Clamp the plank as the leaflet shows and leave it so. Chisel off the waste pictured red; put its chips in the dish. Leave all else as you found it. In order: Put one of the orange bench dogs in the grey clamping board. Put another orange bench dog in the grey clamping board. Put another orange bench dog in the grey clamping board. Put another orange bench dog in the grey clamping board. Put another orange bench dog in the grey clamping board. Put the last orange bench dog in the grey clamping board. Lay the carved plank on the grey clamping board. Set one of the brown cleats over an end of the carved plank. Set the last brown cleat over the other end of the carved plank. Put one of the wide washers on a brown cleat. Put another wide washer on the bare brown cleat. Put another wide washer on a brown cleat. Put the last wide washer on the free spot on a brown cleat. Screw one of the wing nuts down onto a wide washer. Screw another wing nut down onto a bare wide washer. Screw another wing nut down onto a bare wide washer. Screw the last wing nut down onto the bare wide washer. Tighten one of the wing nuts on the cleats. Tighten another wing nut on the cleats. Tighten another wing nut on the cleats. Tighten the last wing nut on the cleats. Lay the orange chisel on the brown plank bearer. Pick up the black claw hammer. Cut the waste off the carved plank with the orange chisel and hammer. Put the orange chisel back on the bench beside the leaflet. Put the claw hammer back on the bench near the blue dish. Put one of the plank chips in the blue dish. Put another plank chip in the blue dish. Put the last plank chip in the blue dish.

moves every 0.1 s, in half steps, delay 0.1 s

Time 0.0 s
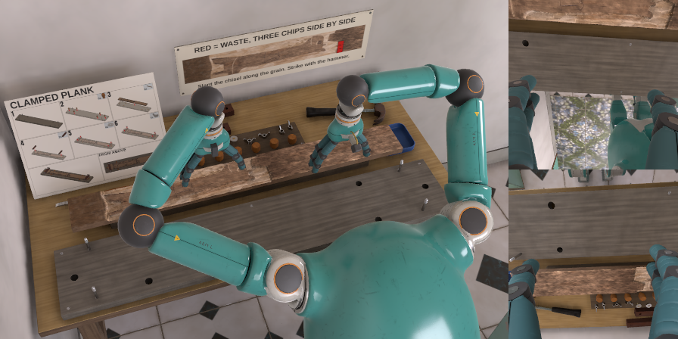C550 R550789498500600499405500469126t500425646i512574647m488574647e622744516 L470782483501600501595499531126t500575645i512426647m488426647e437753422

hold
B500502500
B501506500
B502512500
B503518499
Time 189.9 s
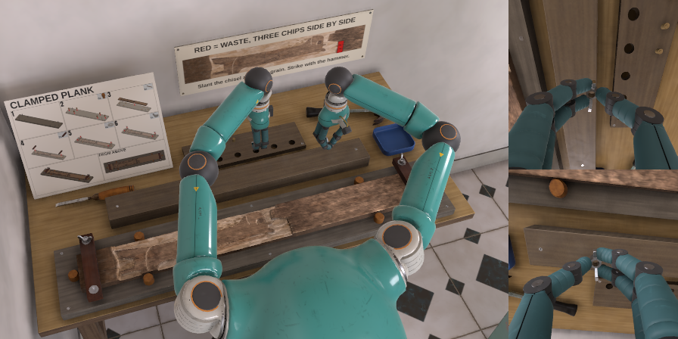C550 R549816535500600501410501456004t500490645i512511646m488511646e613776502 L498816538500600501475500597004t500512646i512491646m488489647e462773474

hold
hold
hold
hold
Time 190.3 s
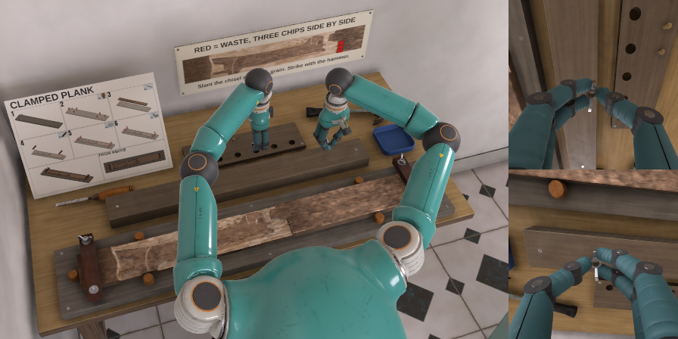C550 R549817537500600500410500456004t500490645i512511646m488511646e613776502 L498817539500600500475500597004t500512646i512491646m488489647e462773475

hold
hold
hold
hold
R509500494t500510495i500491496m500490496 L484500482
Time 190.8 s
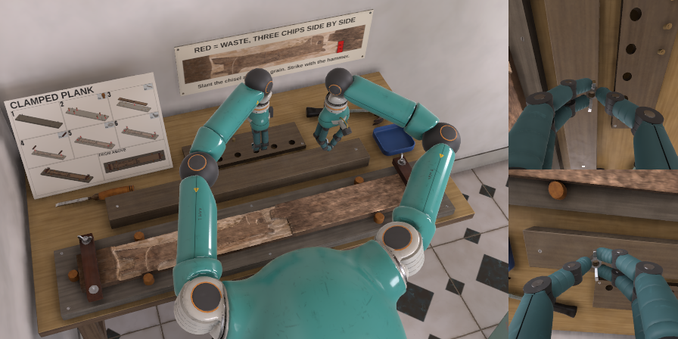C550 R549816536500600500410500456004t500490645i512511646m488511646e613776502 L498817539500600500475500597004t500512646i512491646m488489647e462773475

R520500489 L465500462
R527500485 L444500443
R534498482 L436498430
R542500478 L429500423
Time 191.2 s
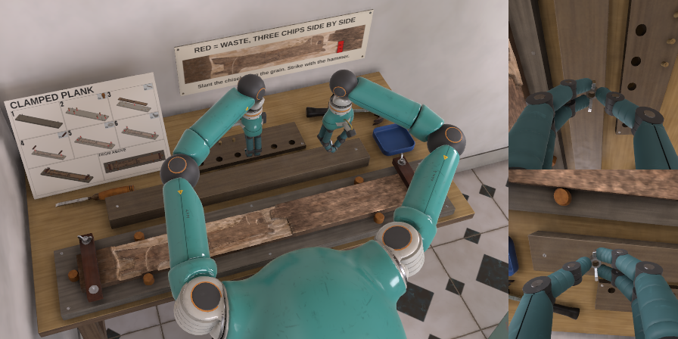C550 R554817534500600500410500456004t500489645i512510646m488511646e619775499 L489817530500600501475499597004t500512646i512491646m488489647e441773471

R547500474 L427500422t500490496i500506497m500509496
R550500473 L427500422t500489495i500507497m500510496
R551500472 L427498422t500488495i500508497
R552500473500502500500 L427498419i500507497m500511495
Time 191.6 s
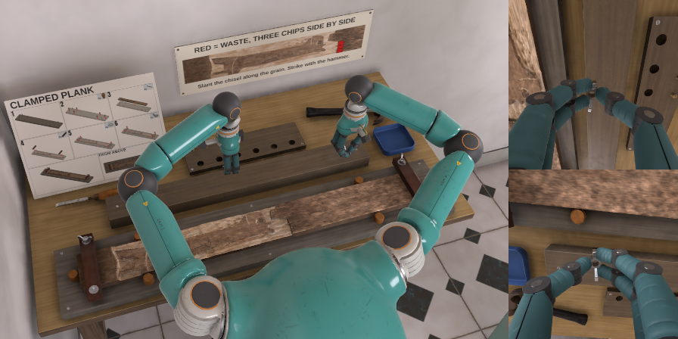C550 R564817528500600500410500456004t500489645i512510646m488511646e629774491 L474817513500600501475499597004t500511645i512492646m488489647e419774459

R551498472 L429498420
R552500473 L427500422
R552500473 L427500422
R551500472497500501500 L429500423
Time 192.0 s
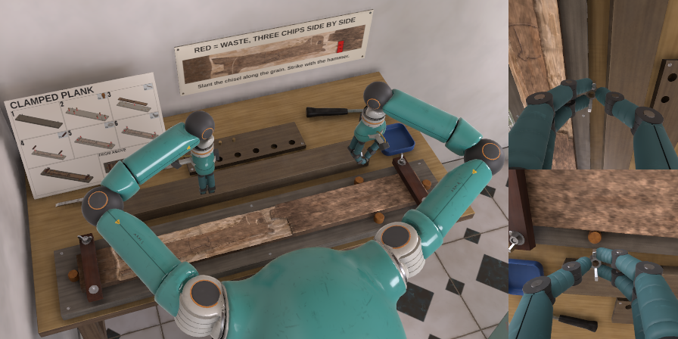C550 R576817522500600501410501457004t500489645i512510646m488511646e639771481 L458817496500600501475499597003t500511645i512492646m488490647e403774443

R550500473 L429498423
R550500473 L429498423t500491496i500506498m500509496
R551498472 L428500424t500489495m500510495e458486394
R552500473 L429500423t500491496m500510496e469482392
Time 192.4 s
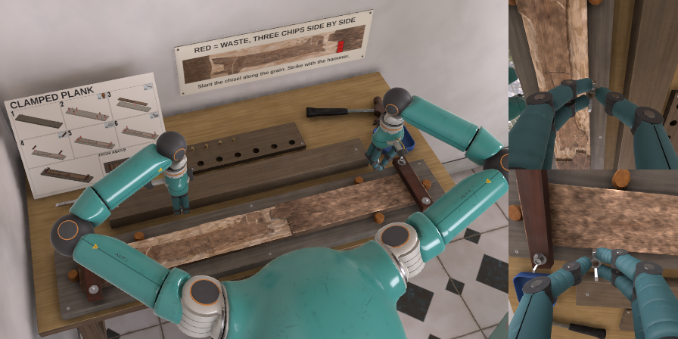C550 R586816517500600500410500457004t500489645i512510646m488511646e646768469 L442816479500600501475499597003t500511645i512492646m488489647e392773421

R552500473500502500500 L427498422t500492497i500505498m500508497e477482385
R551500472 L427498422
R551502472 L429500423497502501500
R551506472e517490439 L429500423
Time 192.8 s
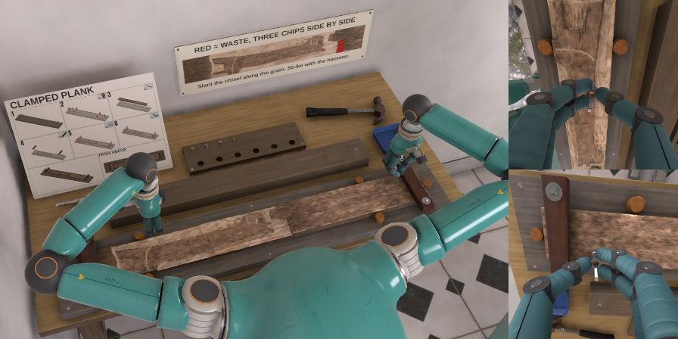C550 R598816510500600500409500458004t500489645i512510646m488511646e650763455 L427816462500600501475499597004t500511646i512491646m488489647e388769395

R550508473 L429498423
R547514477 L429500423
R543520476 L427502422e537482392
R535520480 L431512427e538490405
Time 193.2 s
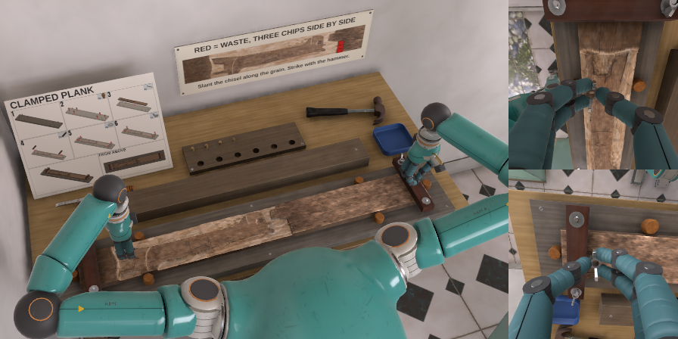C550 R608819505500600500409500458004t500489645i512510646m488511646e653761443 L411817445500600500476500597004t500511646i512491646m488489647e394763369

R526518486 L438522434
R521516490 L453528451
R514514493 L469526467
R507508497 L484514484
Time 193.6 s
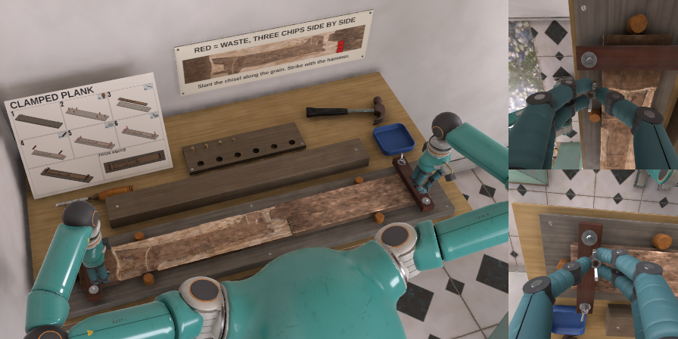C550 R614823502500600500409500458004t500489645i512510646m488511646e653760438 L399821432500600500476500597004t500511646i512491646m488489647e401762357

L496504495
hold
L500500500
R501500498
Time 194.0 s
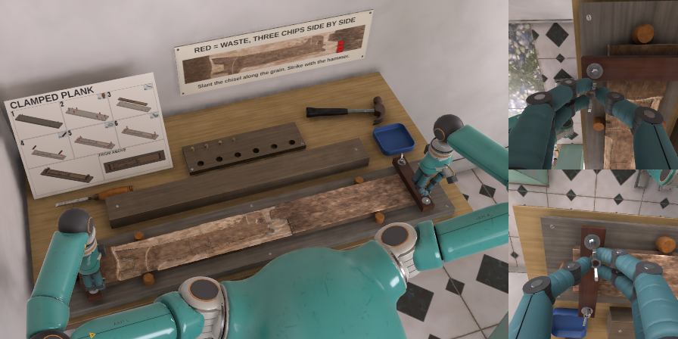C550 R614823502500600500409500458004t500489645i512510646m488511646e653760438 L398822431500600500476500597004t500511646i512491646m488489647e402761356

R504506493 L493506500
R508514488 L486514500
R511516488 L483516500
R510516490 L484516499
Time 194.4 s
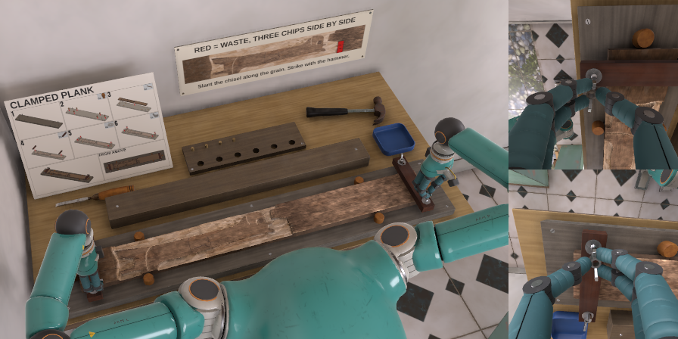C550 R616826500500600500409500458004t500489645i512510646m488511646e653760435 L395825431500600500476500597004t500511646i512491646m488489647e401761356

R506514492 L488514499
R503512495 L493512500
R501510498 L497510501
R500508500 L500510500
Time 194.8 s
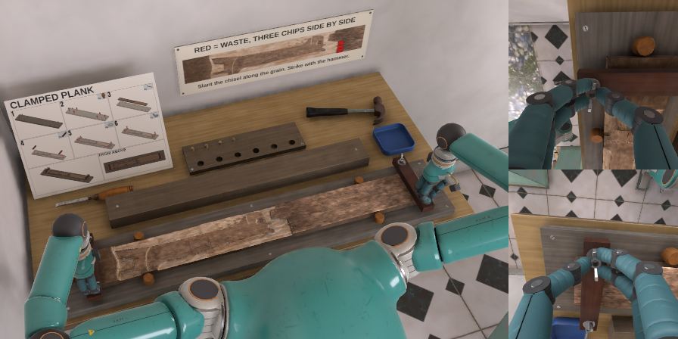C550 R616828499500600500409500458004t500489645i512510646m488511646e653760434 L393828431500600500476500597004t500511646i512491646m488489647e401761357

hold
R500502500
hold
hold
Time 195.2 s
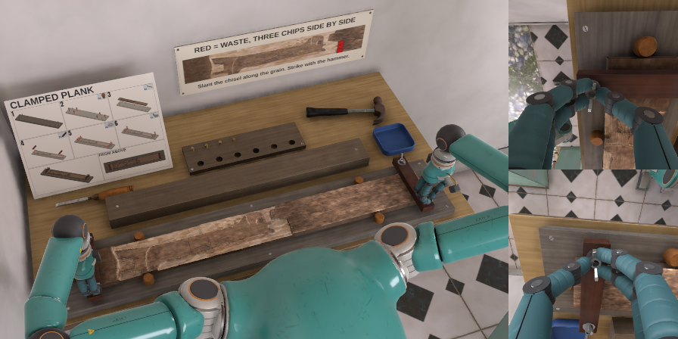C550 R616829499500600500409500458004t500489645i512510646m488511646e653760434 L394828431500600500476500597004t500511646i512491646m488489647e401761357

R500500500500506500500 L500500500500506500500
R500502500500536500500 L500502500500536500500
R500502500500570500500 L502502501500568500500
R501502498500584500500 L503502499498584499500
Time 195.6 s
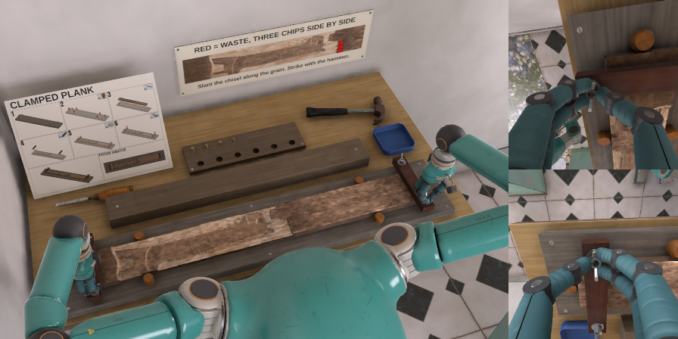C550 R616829499500600500401500483004t500489645i512510646m488511646e652758434 L394829431499600500502500600004t500511646i512491647m488490646e401761357

R499502497500588500500 L503502499498588499500
R498502499500588500500 L501504498499588497500i500507497
R500502500502588501500 L501504498501588498500t500490496i500508497m500508497
R500500500502588501500 L501502498500588500500t500489495i500508496m500509496
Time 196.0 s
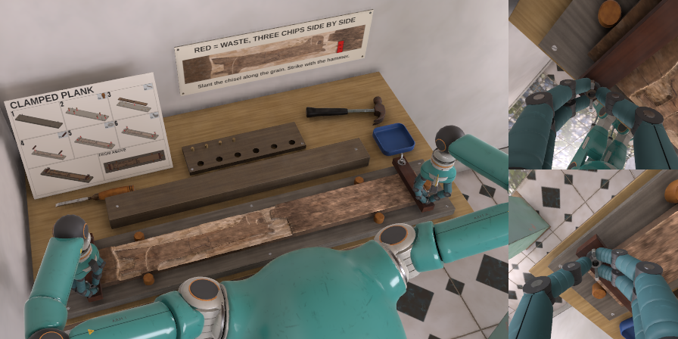C550 R616830498500600500411500546004t500490645i512510646m488511646e651755434 L394829431500600500562500578004t500511646i512491646m488490646e401762357

R500500500500588500500 L501502498498588499500m500510496
R500502500500588500500t500510496i500493497m500489495 L501504498498588499500t500488495i500508497
R500502500500588500500 L501504498498590499500
R500502500500588500500 L501502498500590500500
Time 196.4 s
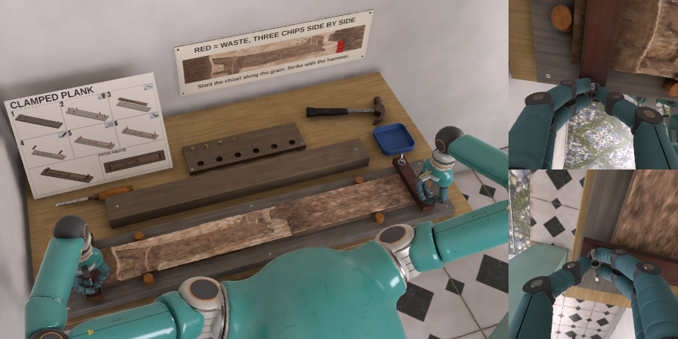C550 R616830498500600500458500591004t500489645i512510646m488511646e649752434 L394829431500600500597500524004t500511645i512491646m488490646e401762357

R501504503500588500500 L499502497500588500500
R501502503500568500500 L499502497500566500500
R502502501500536500500 L499502497498534499500
hold
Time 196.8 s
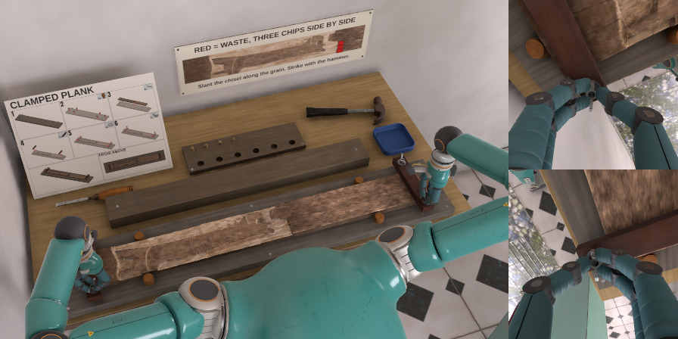C550 R615830498500600499504501600004t500489645i512509645m488511646e647749434 L394829430500600500597500477004t500511645i512491646m488490646e401762356

L498502499500500500500
hold
hold
Rt500505498i500497499m500495498 Lt500494497i500505498m500505498
R501502503t500501500i500499500m500499500 L498502496t500501500i500501500m500501500e499506497
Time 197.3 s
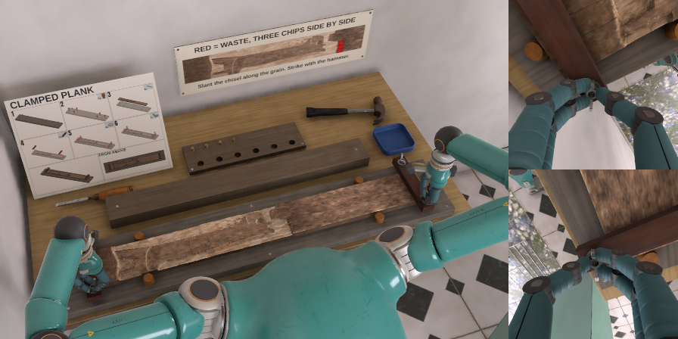C550 R615830498500600499505501600004t500489645i512509645m488511646e647749434 L394829431500600500597500476004t500511646i512491646m488490646e401762356

R498502503t500499500i500502500m500501500 L497502493t500502500i500498500m500498500
R495502504501496498500t500498500i500503500m500503500 L495502489500496500500t500502500i500497500m500497500
R488500507502484501500t500497500i500505500m500504500 L490500486500484500500t500503500i500496500m500496500
R480500511500472500500t500492499i500509500m500509500 L487498484500472500500t500507500i500492500m500492500
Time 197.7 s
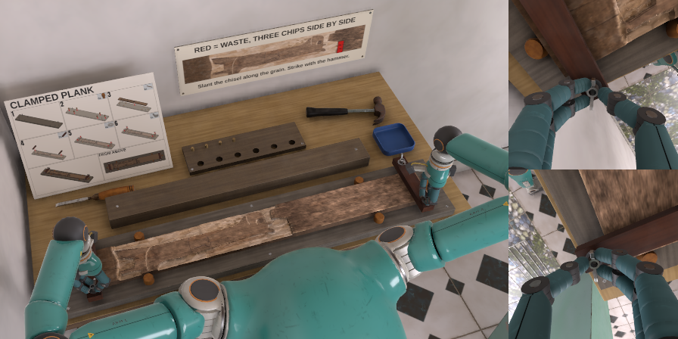C550 R615830498500600500503500600009t500486646i512511646m488512646e648750435 L393829429500600500598500478009t500514646i512488647m488488646e402763354

R480500515500466500500t500485499i500513500m500512500 L484498484500464500500t500513500i500485500m500487500
R479500520500464500500i500511501 L478500485500464500500i500488500
R480498525500464500500t500493500i500508501m500507500 L470500487499464502500m500492500
R486500531500464500500t500499501 L465500491499464502500
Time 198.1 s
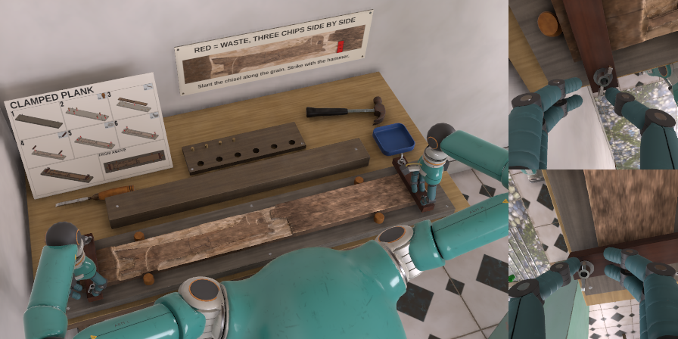C550 R610830502500600500478500597034t500472645i512523646m488524646e649753442 L389829426500600500600500503033t500526646i512475647m488477646e404761353

R500500536500464500500 L465500505500466500500e492504509
R512500535501464498500t500504500 L468500519500464500500t500497499e484508520
R531500521501466498500t500505499 L486500531501464503500
R542502502500464500500t500504499 L509500540501464503500t500496499
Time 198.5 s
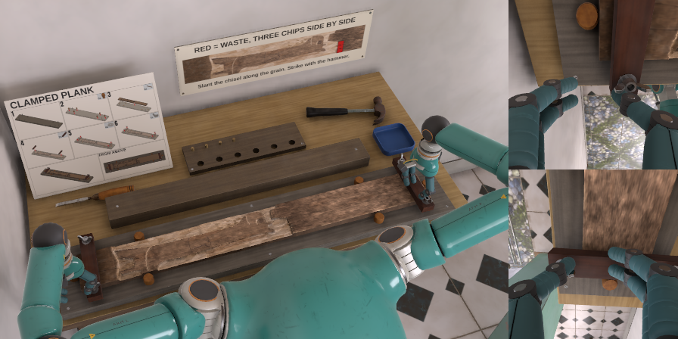C550 R610830508500600500453500588037t500472646i512526646m488526646e649756446 L382829427501600500595500530038t500529646i512474647m488474646e402762356

R537502477501464498500 L532500531502466501500t500497499
R522504457501464498500e502488451 L547502513500466500500
R499502448500464500500t500497501 L549502488500464500500t500503501
R475502452500464500500t500496501 L544500467500464500500t500504501
